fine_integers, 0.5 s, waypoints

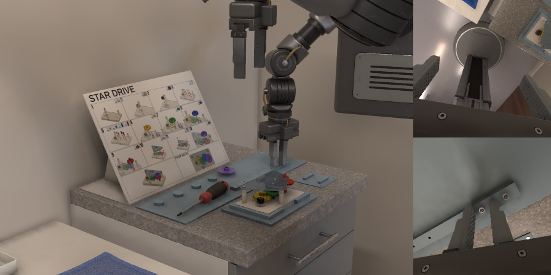R 397 -504 23, 0 0 -100, -59 -81 0, 21. L 315 38 394, 0 0 -100, 0 -100 0, 110. Camera -27 1119 593, 35 -89 -29, -93 -37 0
39732,-50407,2304,-29874,9710,-64,2086,31459,3818,39375,31416,21,4,11000

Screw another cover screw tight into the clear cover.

39756,-50402,2312,-29871,9714,-71,0,31480,3844,39366,31414,27,-1,11000
